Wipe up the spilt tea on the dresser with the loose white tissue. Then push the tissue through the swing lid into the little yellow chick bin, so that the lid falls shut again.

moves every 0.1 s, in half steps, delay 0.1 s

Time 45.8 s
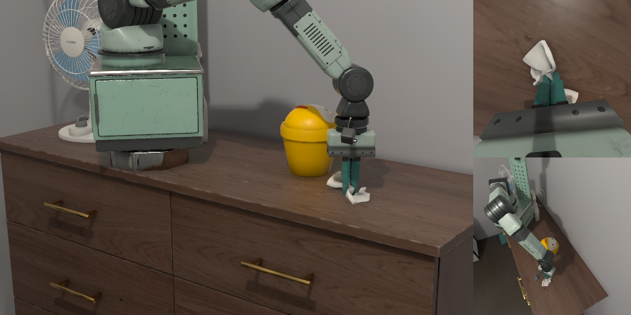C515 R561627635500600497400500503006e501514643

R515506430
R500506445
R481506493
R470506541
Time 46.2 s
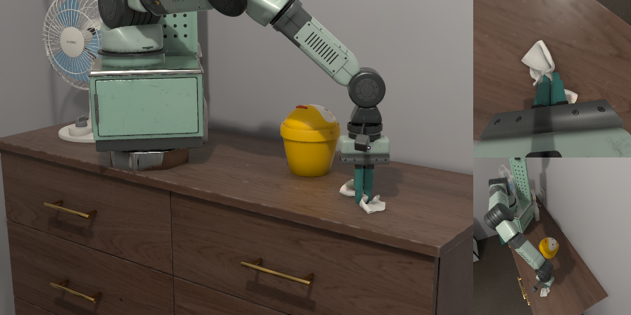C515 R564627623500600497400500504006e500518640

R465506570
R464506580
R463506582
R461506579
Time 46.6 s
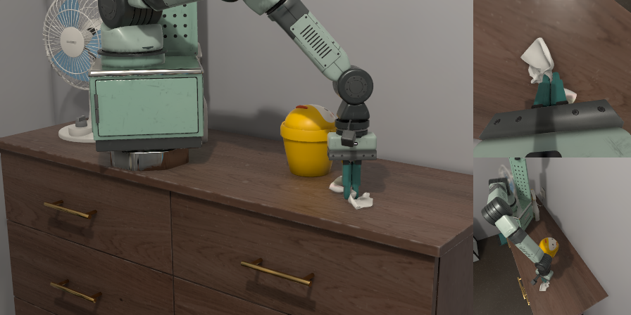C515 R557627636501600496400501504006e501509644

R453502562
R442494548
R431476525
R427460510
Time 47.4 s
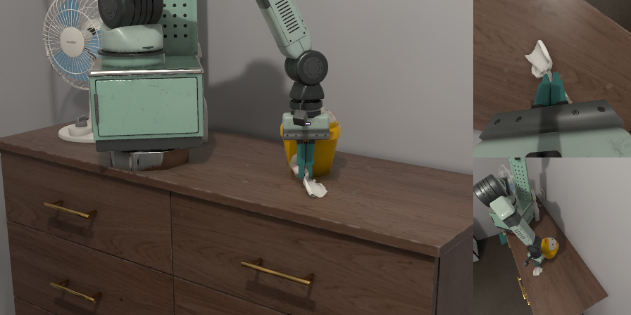C515 R534619647500600496400500503006e494489648

R497500501
hold
hold
hold
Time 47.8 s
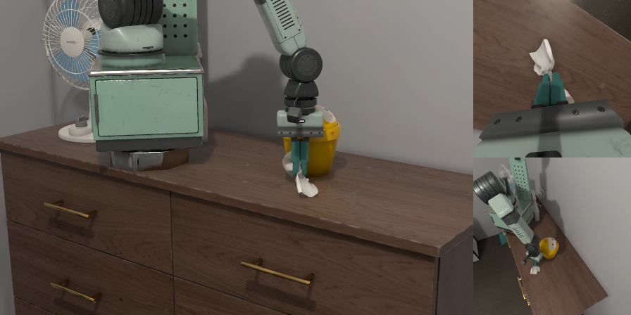C515 R534619647500600496400500504006e494489648

hold
hold
hold
hold
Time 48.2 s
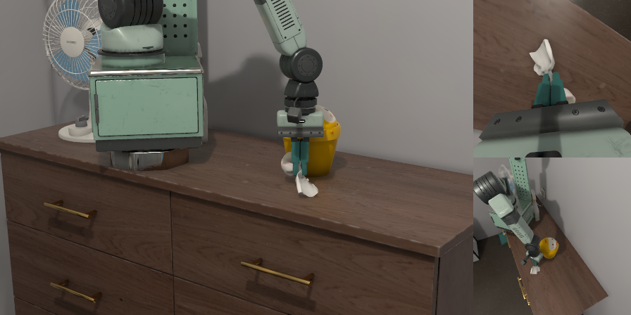C515 R534619647500600496400500504006e494489648

hold
hold
hold
hold
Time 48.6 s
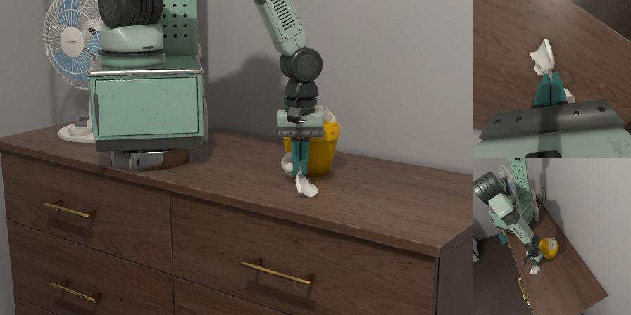C515 R534619647500600496400500504006e494489648

hold
hold
hold
hold
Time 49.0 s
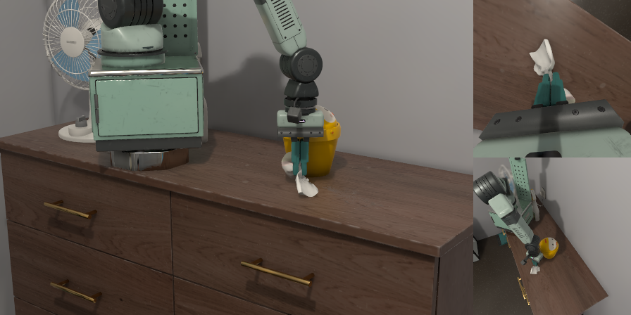C515 R534619647500600496400500504006e494489648

hold
hold
hold
hold
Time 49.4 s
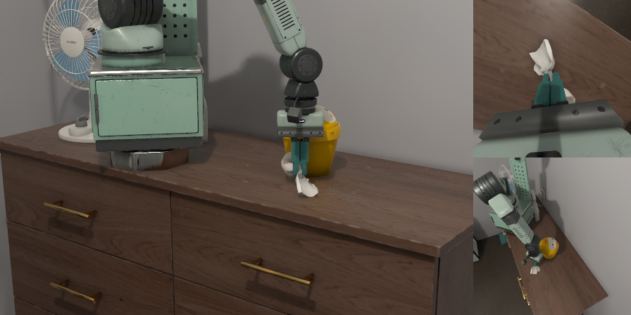C515 R534619647500600496400500504006e494489648

hold
hold
hold
hold
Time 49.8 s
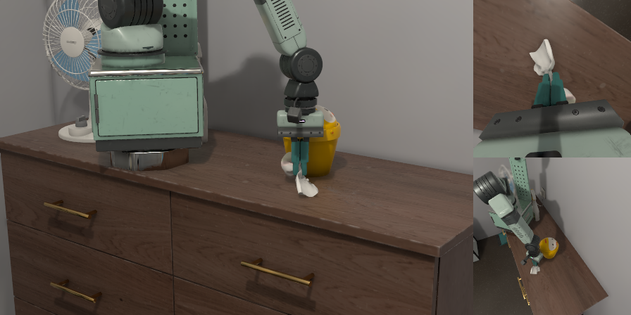C515 R534619647500600496400500504006e494489648

R494490495499492497500
R486480487496482494500
R481470480494472488500
R477466478493468488500
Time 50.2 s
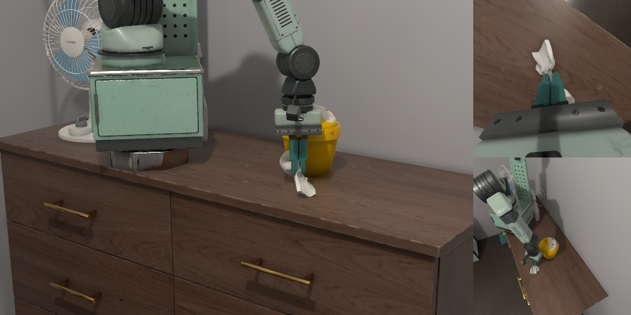C515 R532616646503600495400503495006e491485648

R474464475493466488500
R475464477493464486500
R475464477493464486500
R476464480493464488500
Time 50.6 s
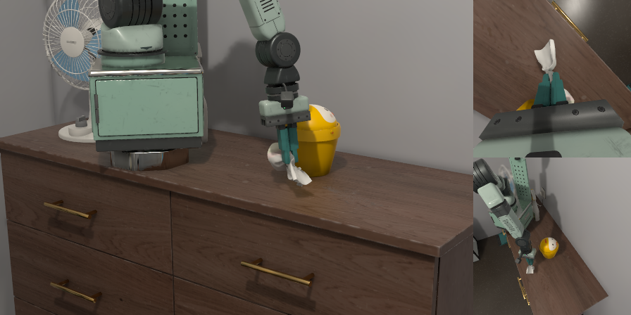C515 R527609641515599492405512471006e483476650

R477468483493464488500
R480474491494466488500e492468527
R480478495495464487500e521470550
R484480497493464486500
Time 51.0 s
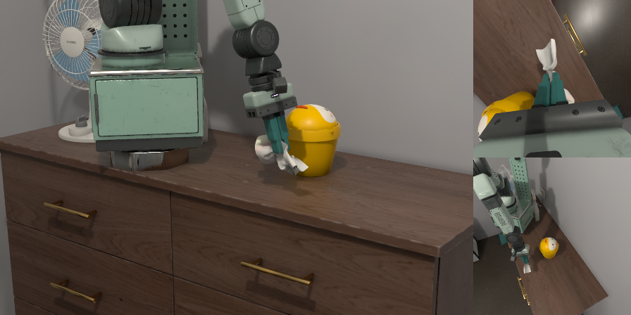C515 R523603638525597493417518448006e481470655

R487482498493464486500
R489484499491466487500
R488488503493466488500
R490490506493464488500
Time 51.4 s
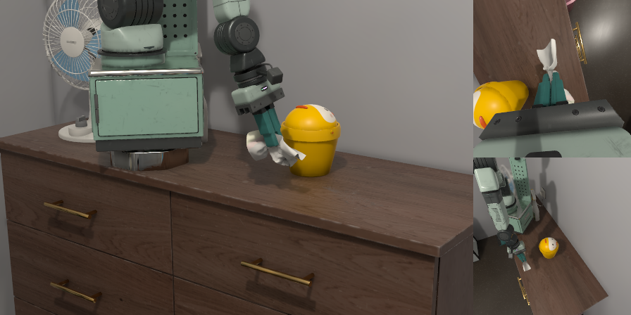C515 R520599638536593495434522428006e484467661

R489492510493464486500
R490494511493466486500
R490496513493464486500
R491498514493464488500
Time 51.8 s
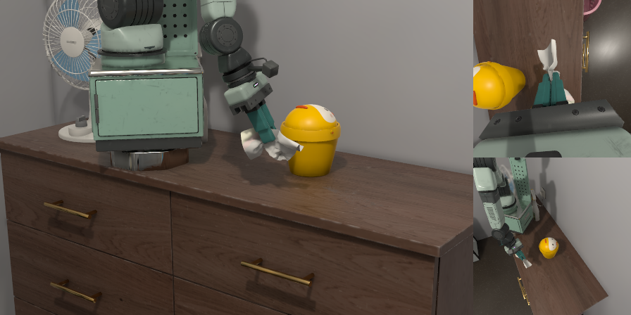C515 R518598640545589501457523413006e482467660

R492498516493466488500
R493498519493464486500
R492500521495464487500
R492502521495464487500
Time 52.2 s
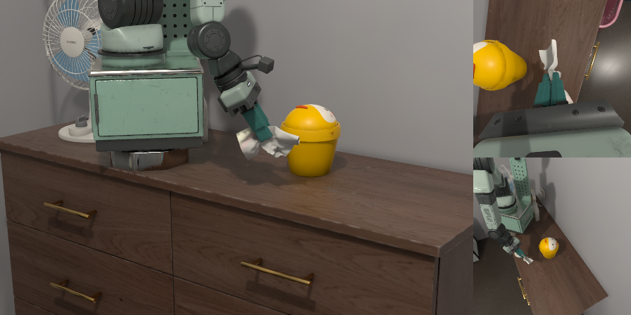C515 R516597643552585509482521404006e480468657

R493502519493466488500e502512487
R492502521493464486500
R492502521493464486500
R492502521493466486500
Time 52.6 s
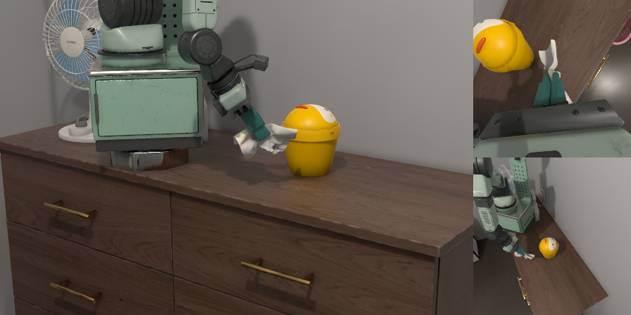C515 R515598647556580519509517402006e480471653

R492502521493466488500
R492502523493464488500
R492502521493464488500
R492502521495466487500
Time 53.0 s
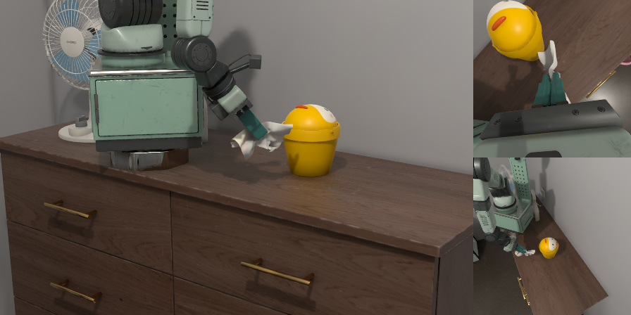C515 R513598652558576529534510407006e479473650

R492502521495466487500
R491502520494466488500
R493502514494474490500
R495502511496484494500
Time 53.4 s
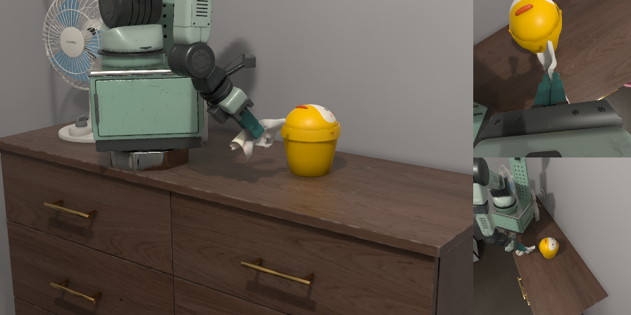C515 R512598656556573540556502417006e479476648

R497500505499492497500
hold
R500500500
hold
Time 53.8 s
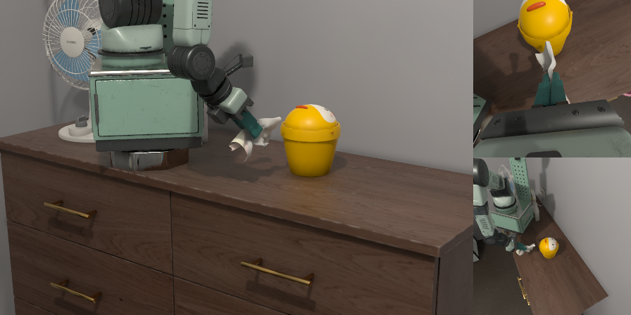C515 R511598657555572542560500420006e479476648

hold
hold
hold
hold
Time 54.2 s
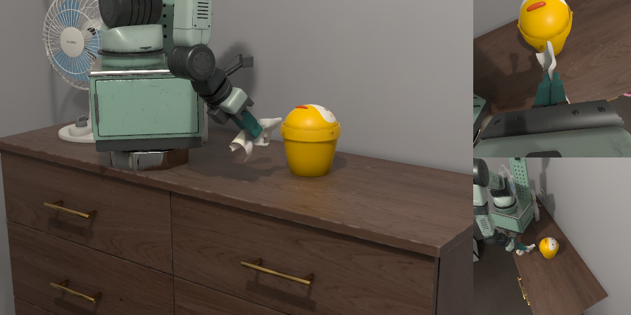C515 R511599657555572542560500420006e479476647

hold
hold
hold
hold
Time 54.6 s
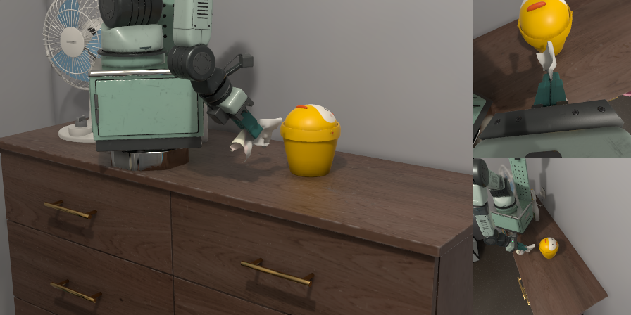C515 R511599657555572542560500420006e479476647

hold
hold
hold
hold
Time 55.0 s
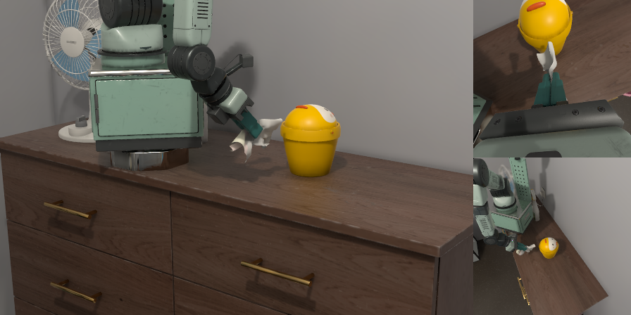C515 R511599657555572542560500420006e479476647

hold
hold
hold
hold
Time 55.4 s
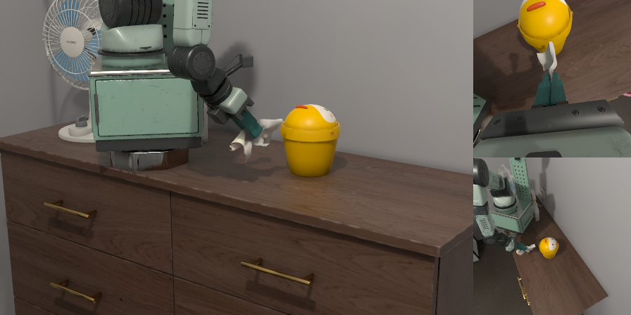C515 R511599657555572542560500420006e479476647

hold
hold
hold
hold
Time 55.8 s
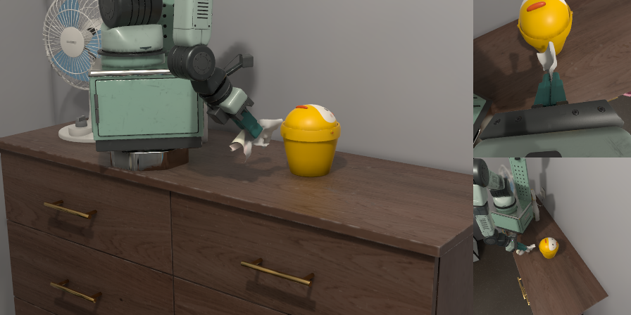C515 R511599657555572542560500420006e479476647

hold
hold
hold
hold
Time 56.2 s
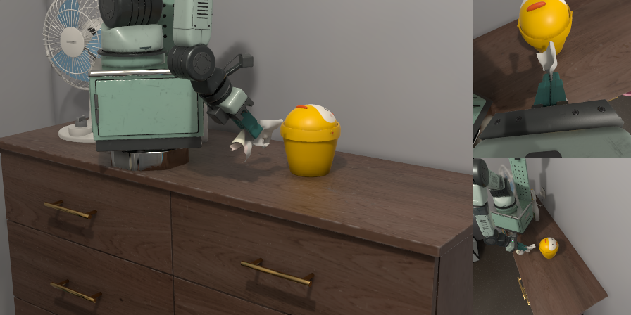C515 R511598657555572542560500420006e479476647

hold
hold
hold
hold
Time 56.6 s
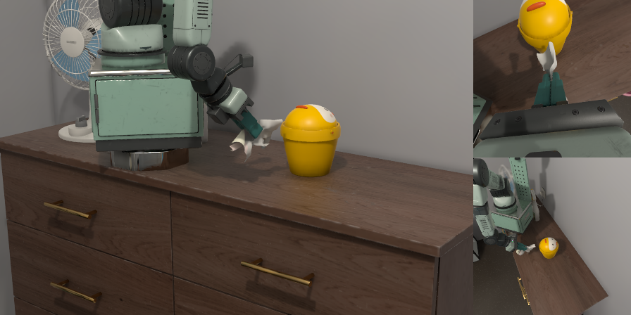C515 R511599657555572542560500420006e479476647

hold
hold
hold
hold
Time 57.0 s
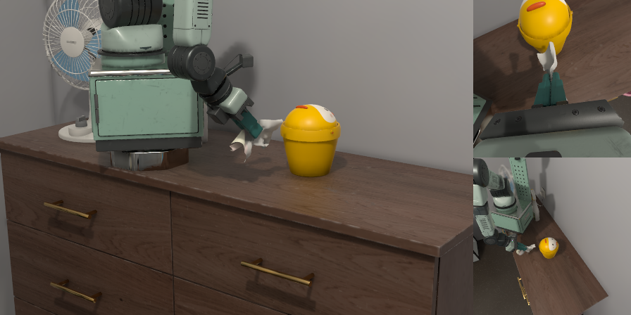C515 R511599657555572542560500420006e479476647

hold
hold
hold
hold
